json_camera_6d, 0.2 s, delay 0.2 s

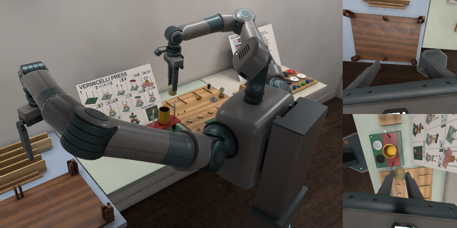R 6 -136 1708, -2 83 56, -38 -52 76, 36. L -402 103 1157, -2 83 55, 64 -41 65, 128. Base. Camera 1080, 3 -83 -56
{"right": {"position": [0.006, -0.136, 1.708], "rotation": [-0.923, 0.197, -0.329, -0.383, -0.524, 0.760], "gripper": 0.036}, "left": {"position": [-0.402, 0.103, 1.157], "rotation": [-0.768, -0.371, 0.522, 0.640, -0.413, 0.648], "gripper": 0.128}, "base": [0.000, 0.000, 0.000]}

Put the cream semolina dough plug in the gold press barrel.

{"right": {"position": [-0.031, -0.079, 1.665], "rotation": [-0.801, 0.314, -0.510, -0.598, -0.456, 0.659], "gripper": 0.036}, "left": {"position": [-0.402, 0.103, 1.157], "rotation": [-0.768, -0.372, 0.522, 0.640, -0.413, 0.648], "gripper": 0.128}, "base": [0.000, 0.000, 0.000]}
